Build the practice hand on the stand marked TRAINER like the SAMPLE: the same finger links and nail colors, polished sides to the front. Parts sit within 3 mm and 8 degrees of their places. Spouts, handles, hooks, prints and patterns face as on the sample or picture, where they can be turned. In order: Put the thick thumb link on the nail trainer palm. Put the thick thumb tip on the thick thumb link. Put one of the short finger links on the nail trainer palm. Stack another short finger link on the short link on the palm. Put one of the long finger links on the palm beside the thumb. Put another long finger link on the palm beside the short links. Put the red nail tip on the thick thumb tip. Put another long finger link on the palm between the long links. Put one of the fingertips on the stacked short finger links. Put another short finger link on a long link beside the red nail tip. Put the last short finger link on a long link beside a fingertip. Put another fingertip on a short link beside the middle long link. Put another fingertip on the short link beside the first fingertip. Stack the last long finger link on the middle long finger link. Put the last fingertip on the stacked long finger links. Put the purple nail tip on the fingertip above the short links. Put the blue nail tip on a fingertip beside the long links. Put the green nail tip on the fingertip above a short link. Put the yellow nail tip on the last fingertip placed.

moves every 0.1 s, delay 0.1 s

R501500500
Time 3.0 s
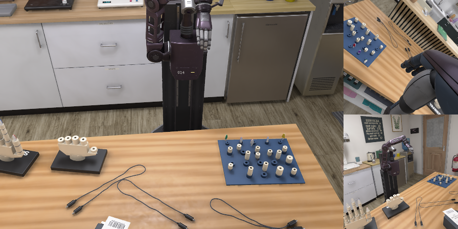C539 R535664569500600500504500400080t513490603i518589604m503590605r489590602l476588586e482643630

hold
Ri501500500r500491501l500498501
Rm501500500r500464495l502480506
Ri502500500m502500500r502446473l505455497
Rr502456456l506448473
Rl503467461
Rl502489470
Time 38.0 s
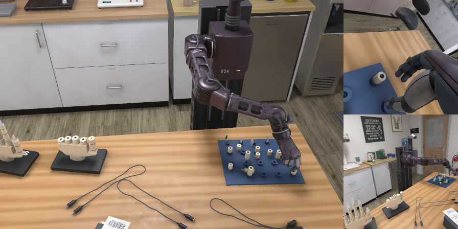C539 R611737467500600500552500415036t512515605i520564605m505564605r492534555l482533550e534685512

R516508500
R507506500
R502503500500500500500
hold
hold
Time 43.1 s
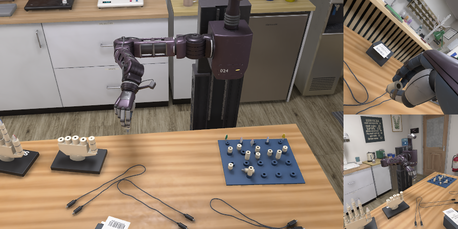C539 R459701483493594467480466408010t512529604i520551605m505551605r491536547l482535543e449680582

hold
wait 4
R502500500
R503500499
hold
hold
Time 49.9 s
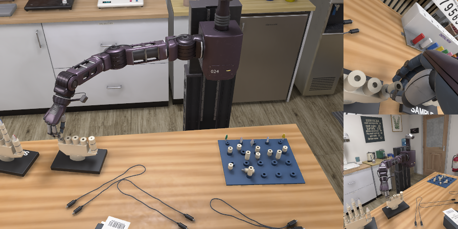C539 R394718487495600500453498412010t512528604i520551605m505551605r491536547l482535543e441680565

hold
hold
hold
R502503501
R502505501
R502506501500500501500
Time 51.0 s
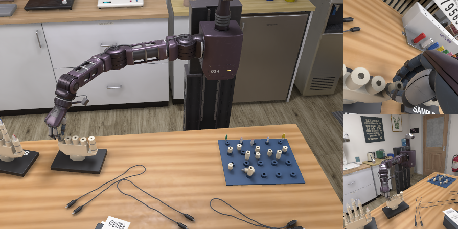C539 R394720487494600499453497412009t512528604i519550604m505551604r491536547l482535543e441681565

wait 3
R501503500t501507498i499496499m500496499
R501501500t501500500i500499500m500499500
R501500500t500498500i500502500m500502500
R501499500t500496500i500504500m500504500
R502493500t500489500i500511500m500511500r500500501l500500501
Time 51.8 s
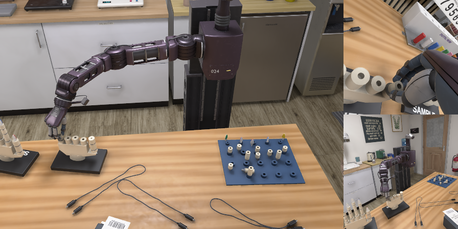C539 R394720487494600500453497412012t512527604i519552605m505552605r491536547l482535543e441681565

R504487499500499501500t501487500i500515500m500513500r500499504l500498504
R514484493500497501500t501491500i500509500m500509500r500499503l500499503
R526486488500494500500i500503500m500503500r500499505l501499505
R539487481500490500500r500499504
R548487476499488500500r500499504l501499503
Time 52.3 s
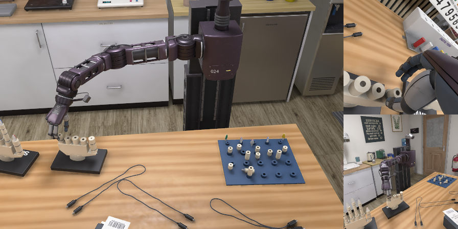C539 R398716485494600500456497410037t513515604i519565605m505564605r491534551l482534546e441680565

R555486474499486500500r500500502
R559487475499487499500l500500501
R561489477499487499500r500500501l500500501
R561490478499488499500
R562492481499489499500
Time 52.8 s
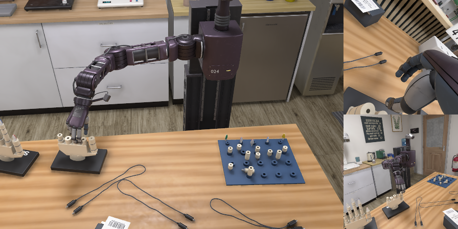C539 R422710474494600497475496403037t513515604i519564605m505564605r491534555l482533550e442680562

R563493483500490499500
R563496487499491499500
R563497491499492499500
R564500495499493499500
R565502499499495499500
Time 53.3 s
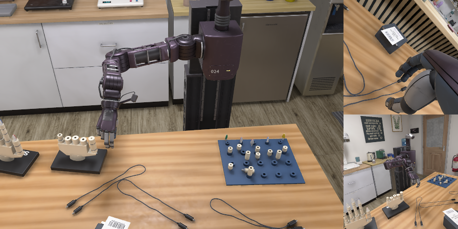C539 R451707466496600495491495401037t513515604i519564605m505564605r491534555l482533550e444680556

R565505502499496500500
R564506505
R563508508499499499500
R564510510
R563511513
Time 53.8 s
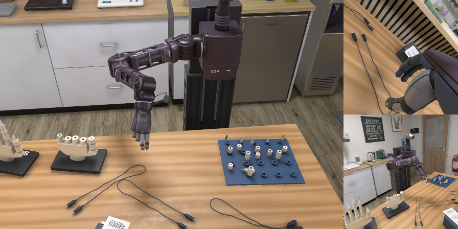C539 R480710467496600493496493400037t513515604i519564605m505564605r491534555l482533550e448682549

R563511514
R562512515500501499500
R562514515
R562514516
R561514516
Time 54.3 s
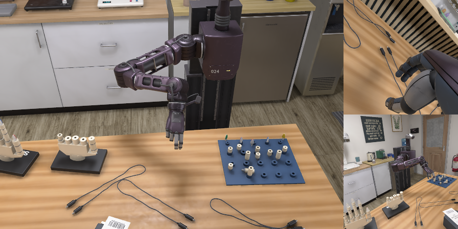C539 R509716473497600493495493400037t513515604i519564605m505564605r491534555l482533550e456685538

R561514516501500499500e539441470
R561515515e547442470
R560514515e555450471
R561516516502500500500e559470473
R561515514502499499500e561485475
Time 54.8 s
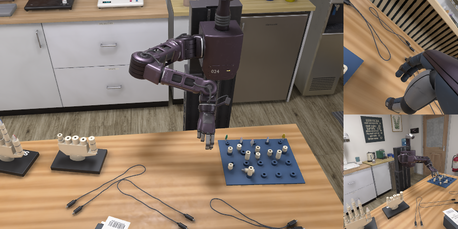C539 R537722480498600493495493400037t513515604i519564605m505564605r491534555l482533550e475664523

R561515513e559497478
R561515513502498499500e557508481
R561515512502497499500e557511485
R562515512502497499500e557513489
R561515511501497499500e556515493
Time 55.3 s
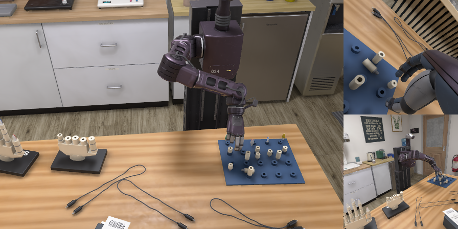C539 R566730485499600496497496400037t513515604i519564605m505564605r491534555l482533550e503662513

R559515511501497500500e554516497
R555514510502497499500e550517500
R547512509502497499500e543513503
R537510506e532516503
R525510505500498500500e519521501
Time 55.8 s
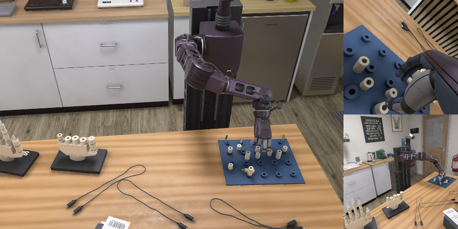C539 R592737490500600500502500400037t513515604i519564605m505564605r491534555l482533550e527669512

R515510503e510520500
R506507502
hold
hold
hold
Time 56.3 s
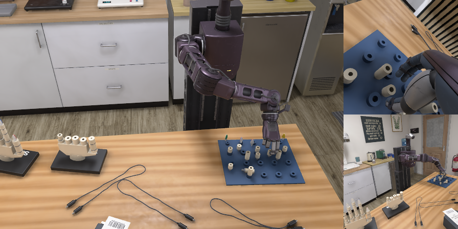C539 R599740491499600500504500400037t513515604i519564605m505564605r491534555l482533550e533675513

hold
hold
hold
R499500501
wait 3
R501502500t500506500i501495500m500494500
R502505500t500512500i501489500m500488500e498511499
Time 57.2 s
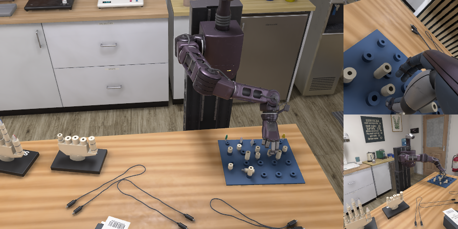C539 R599740491500600500503500400036t513515604i519564605m505564605r491534555l482533550e533675513

R502509500i500489500m500488500e498517499
R501511501t500510500i500490500m500493500
R500512501500500500500t500503499i499499500m500498499
R501509501t501508497i499497499m500496498r500500498l500500498
R501507501t502514495i499494498m499493497l501500498
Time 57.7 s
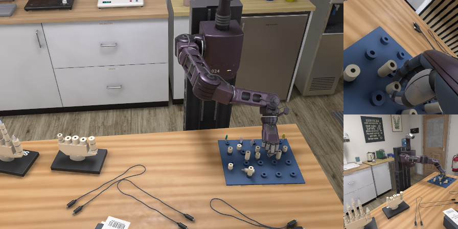C539 R599745491500600500503500400013t513527604i520553605m505552605r491534555l482533550e533681512

Ri499493498r500500497
R500503501l501501498
Rr500500498
Ri499493497r500500498l500500498
R500501501i499493498r500500498l500500498
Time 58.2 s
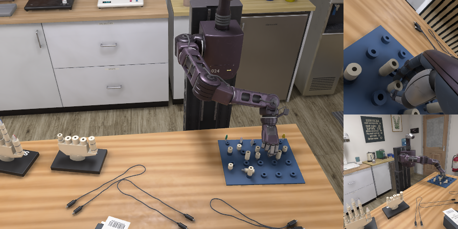C539 R599745491500600500504500400010t513529603i520552605m504550604r491534552l482533547e533682512

R500493501
R499484500r500500498l500501498
R492474499500502500500t501510497m501496499r500501498e494471500
R481468498500503500500t500507498i499494498m501497499r500501498l500501498e488455501
R465468497500506500500e477445503
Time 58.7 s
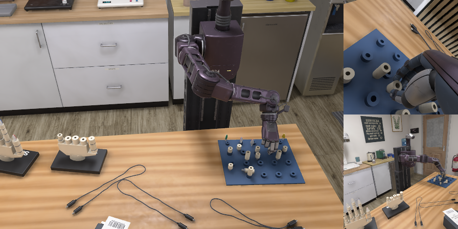C539 R597739491500600500502500400010t513528604i520552605m505550604r492534549l482534544e532678512

R452470495500508500500t500510497r500501499l500501499e469445506
R443475493500510500500i499494498m499496498r500501499e465446510
R440479492500510500500t501512496i499493498m499495498e461454512
R438482491501511501500t502513496r500501499e456468511
R439484491501510501500i499492498m500494498e451481510
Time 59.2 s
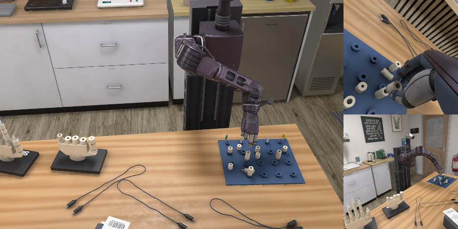C539 R574727487501600500489500401010t512528604i520552605m505550604r492535547l482535543e518653515

R438485490501510501500t502513496e448488511
R438486490500509500500e448491514
R438488489500509500500e449493517
R440488489500508501500e451497519
R440488488501507501500e452500521
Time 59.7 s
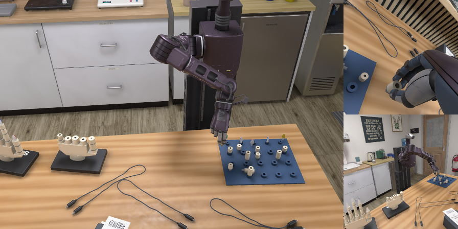C539 R545721482501600500474501403009t513529604i520552605m505550605r492536547l482535543e494647521

R440488487501507501500e452504522
R440489486501507500500e453509523
R440490485501506500500e456511524
R440490485501506500500e462511524
R439490486501506500500e466509525
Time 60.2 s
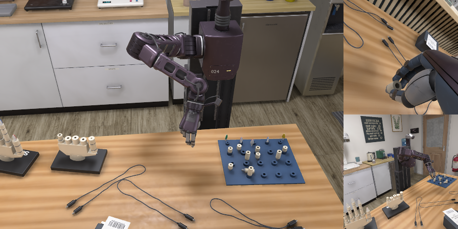C539 R516716476501600502464502407009t513529604i520552605m505550605r492536547l482535543e472649531

R439490487501506500500e470510524
R439490488501506500500
R439491490501507500500e474518521
R438492492500508501500
R437493495500510501500
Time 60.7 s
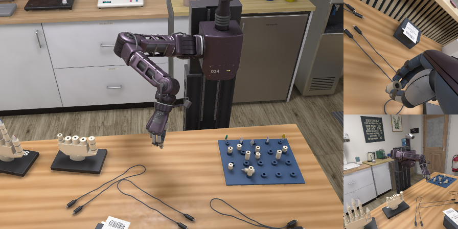C539 R487712470502600504455505411009t513529604i520552605m505550605r492536547l482535543e458655542

R437493498500511501500
R437493502500512500500
R438494505500513500500
R438495508500515501500e489507516
R438495510499517501500t500513496i499491497e491506514
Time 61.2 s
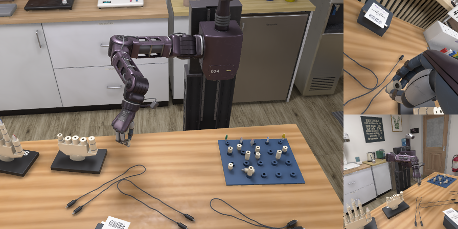C539 R458709470503600504439505421009t513529604i520552605m505550605r492536547l482535543e450662551

R438495513499518502500e492506513
R439495515499518502500e493507510
R440496516499518502500
R440497517499519502500
R440497518499520502500
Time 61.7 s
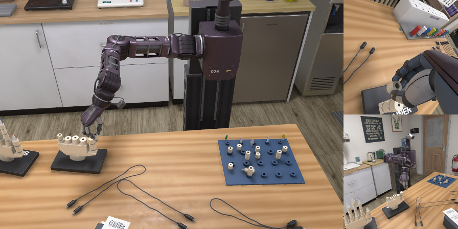C539 R428707475503600502419503441009t511528604i521551605m505550605r492536547l482535543e446665557

R440497519500520502500t503514495i498492497
R444498519500519502500
R448498518500518502500
R457499516499516502500
R466499513499513502500
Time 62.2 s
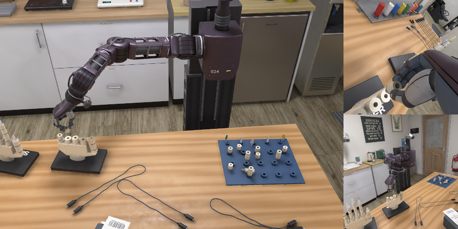C539 R401706484501600501405502469009t512529604i520551605m505550605r492536547l482535543e446666556

R478502508500509502500
R488505505500505501500
R496505502
hold
hold
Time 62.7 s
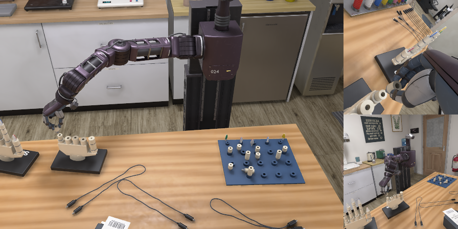C539 R393708487500600500402500479009t512529604i520551605m505550605r492536547l482535543e447667553

hold
hold
hold
R503499501
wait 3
R502503502
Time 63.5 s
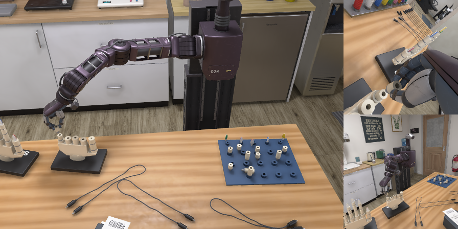C539 R393708487500600500402500479009t512529604i520551605m505550605r492536547l482535543e447667553

R503506503500500501500
R503507503
R503505503
R502504502
R502504501
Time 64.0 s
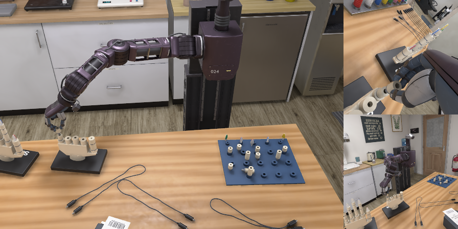C539 R394711487499600500402499479009t512529604i520551605m505550605r492536547l482535543e446668555

R501504501
R501504501
R501503501
hold
hold
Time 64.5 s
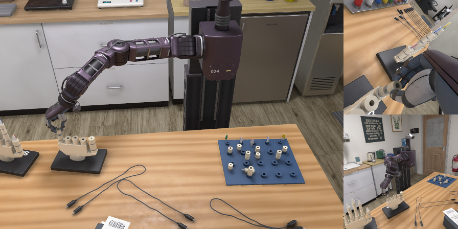C539 R394712488499600500402499479009t512529604i520551605m505550605r492536547l482535543e446669555

hold
R501503501t503513496i498491497
R501506501
R501507500
R501507500501500500500
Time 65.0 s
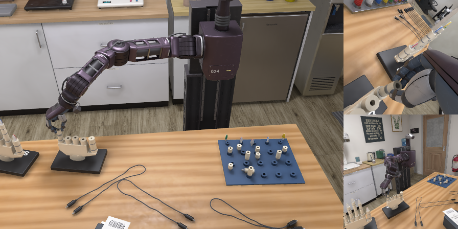C539 R394713488499600500402499479009t513528604i520551605m505549604r492536547l482535543e446669555

R501507500
R501507500
hold
R501505501501500500500
Rt501513495m500496499
hold
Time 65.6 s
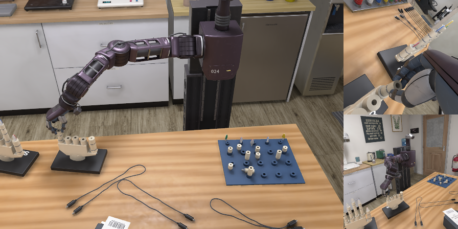C539 R394714487499600501402499479009t514528604i519551605m505549604r492536547l482535543e446670554

hold
R501503500t500507498i499495498m500498499
R501501500t500500501i500499500m500499500
R501500500t500498500i500502500m500502500
R501498500t500496500i500504500m500504500
R502491500t500490500i500511500m500512500r500500501l500500501
R504482500500499500500t500488500i500511500m500513501r500497503l500500503
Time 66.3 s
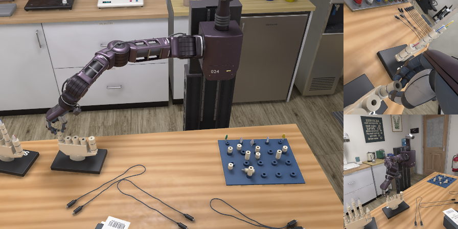C539 R394714487499600501402499479014t513526604i519554605m505551604r492536547l482535543e446670554

R514477497500496500500t500492500i500507500r500498505l500499503
R526479493500492500500r500499503l501498505
R541485487500487499500t499499500r500500502l501498503
R552492484500484499500r500500502
R560498482501481498500l500500501
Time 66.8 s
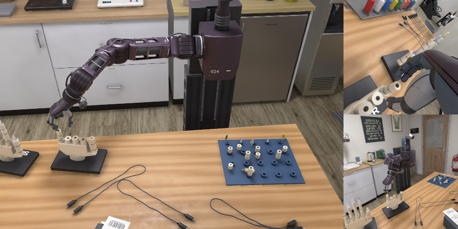C539 R402706485499600501404500470035t513515604i519563605m505564605r492534551l482533548e445668557

R563502483501480498500r500500502l500500502
R563505484501480498500r500500502
R563506485500480498500
R564508487500479498500r500500502
R565508488500479498500r500500501e503495495
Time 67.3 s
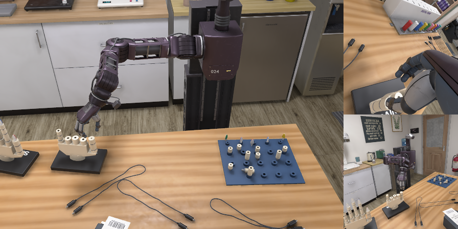C539 R429707477500600502418502443036t512515604i519563605m505564605r492534554l482533550e445668558

R565510491501480499500
R566510493501479499500
R565510496501479499500
R565509498500479499500
R564509501500480499500e508494488
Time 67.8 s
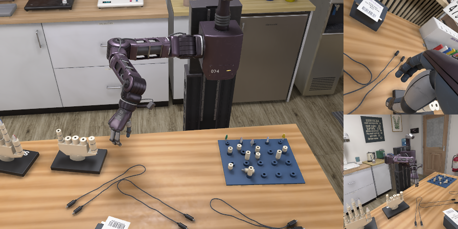C539 R459712472500600504442503419036t512515604i519563605m505564605r492534555l482533550e447666554

R565510503500480499500e510492486
R564509505500480499500
R564509507500481499500
R564509508499481500500
R564510509499482500500e518493478
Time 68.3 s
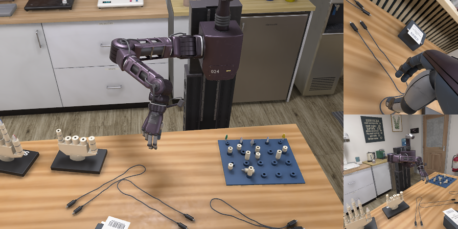C539 R489716474500600504470503405036t512515604i519563605m505564605r492534555l482533550e452663546

R564510509500482500500e521493476
R564509510500482499500e524493475
R564509510500482499500e526495474
R564509510499483499500e530496473
R564510509499483499500e534498472
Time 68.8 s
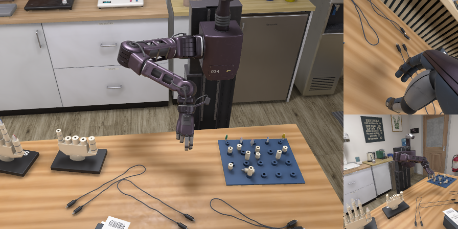C539 R518721478499600503499503400036t512515604i519563605m505564605r492534555l482533550e462660535

R565510509499484499500e537499472
R564509508500484499500
R564509508500484500500
R564509508499484500500
R564509508499485499500e547505479
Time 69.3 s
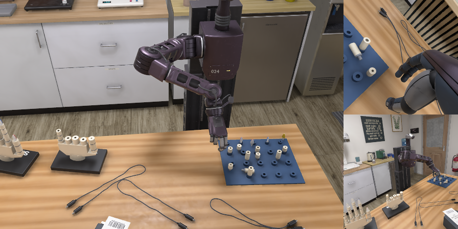C539 R548725481499600502525502403036t512515604i519563605m505564605r492534555l482533550e480660522

R565509508499485499500e548505482
R565509507499485499500e549505485
R565510507499485499500e550510487
R564510507500485499500e550511490
R560510506500486499500e547511494
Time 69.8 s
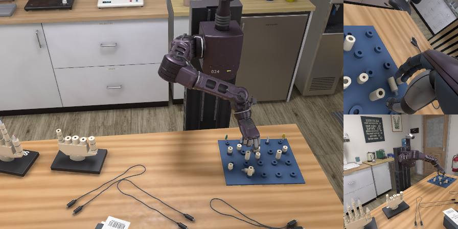C539 R578730484499600501548501412036t512515604i519563605m505564605r492534555l482533550e503663513

R557509506499487499500
R550508505499489499500
R541507504499491500500
R527508503500494500500
R516508502500496500500
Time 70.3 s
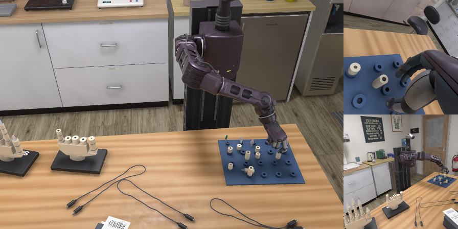C539 R603734486500600500564501423036t512515604i519563605m505564605r492534555l482533550e524668512

R507505502
hold
R500500501
hold
hold
hold
